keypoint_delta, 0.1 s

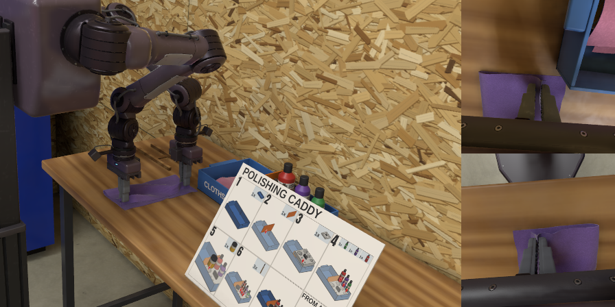R -237 822 1561, 3 100 -4, -63 5 77, 2. L -72 822 1696, 3 100 -3, 64 -4 -77, 7. Base. Camera 846, 3 39 92, 100 -8 0

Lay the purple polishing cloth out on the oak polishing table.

R500500500507499491493501508 L500500500503500495496501504 B500500500
